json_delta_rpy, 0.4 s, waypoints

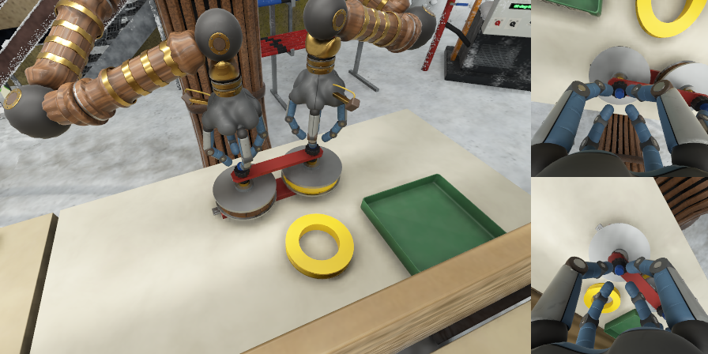R 531 -101 185, 0 0 -100, -5 100 0, 40, tips 0 -30 179, 30 0 179, 0 30 179, -30 0 179. L 532 108 185, 0 0 -100, 83 -56 0, 40, tips 0 30 179, 30 0 179, 0 -30 179, -29 0 179. Base. Camera 1024 -192 627, -66 21 -73, 36 93 -6

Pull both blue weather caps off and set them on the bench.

{"right": {"position": {"x": -0.7, "y": -0.7, "z": -21.5}, "rotation": {"roll": 0.4, "pitch": 0.0, "yaw": 7.1}, "grip": 0.14, "thumb": {"thumb_x": 0.0, "thumb_y": 8.0, "thumb_z": 0.0}, "index": {"index_x": -8.0, "index_y": 0.0, "index_z": 0.0}, "middle": {"middle_x": 0.0, "middle_y": -9.0, "middle_z": 0.0}, "ring": {"ring_x": 9.0, "ring_y": 0.0, "ring_z": 0.0}}, "left": {"position": {"x": -0.3, "y": 0.3, "z": -21.4}, "rotation": {"roll": -0.3, "pitch": -0.2, "yaw": 39.2}, "grip": 0.14, "thumb": {"thumb_x": 0.0, "thumb_y": -8.0, "thumb_z": 0.0}, "index": {"index_x": -9.0, "index_y": 0.0, "index_z": 0.0}, "middle": {"middle_x": 0.0, "middle_y": 9.0, "middle_z": 0.0}, "ring": {"ring_x": 9.0, "ring_y": 0.0, "ring_z": 0.0}}, "base": {"forward": 0.1, "left": 0.0, "turn_left": 0.0}}
